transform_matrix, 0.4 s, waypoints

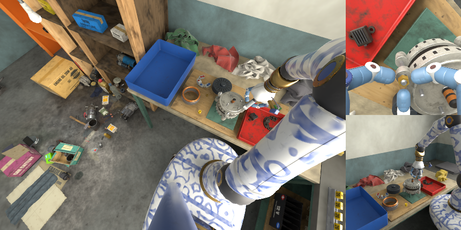R 439 3 139, -2 7 -100, -14 99 7, 24, tips 0 -20 133, 17 10 133, -17 10 132. Base. Camera -8 180 711, 35 19 -92, 48 -88 0
matrix: -0.989 -0.144 -0.019 0.439 -0.145 0.987 0.072 0.003 0.009 0.074 -0.997 0.139; gripper: 0.024; thumb: 0.000 -0.020 0.133; index: 0.017 0.010 0.133; middle: -0.017 0.010 0.132
base: 0.000 0.000 0.000

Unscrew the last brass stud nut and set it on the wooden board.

matrix: -0.670 0.742 -0.017 0.439 0.740 0.669 0.074 0.003 0.066 0.037 -0.997 0.140; middle: -0.018 0.011 0.133
